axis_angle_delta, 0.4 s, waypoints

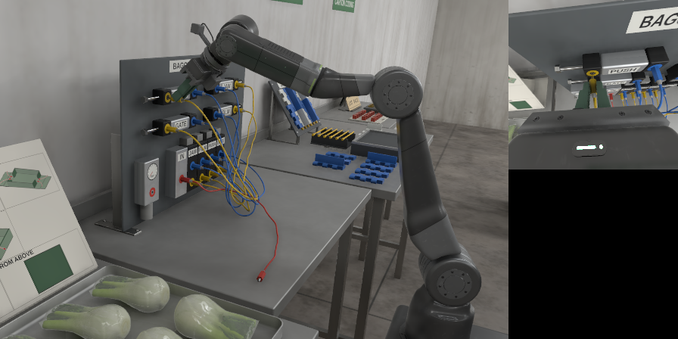R 741 88 345, 71 -1 -70, -1 -100 1, 12. Base. Camera 52 1123 538, 40 -87 -29, -90 -43 6

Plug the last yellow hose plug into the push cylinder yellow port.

position: 1.5 -0.1 0.0; rotation: 0.28 0.27 0.92 1.1; gripper: 0.0
base: 0.1 0.0 0.0
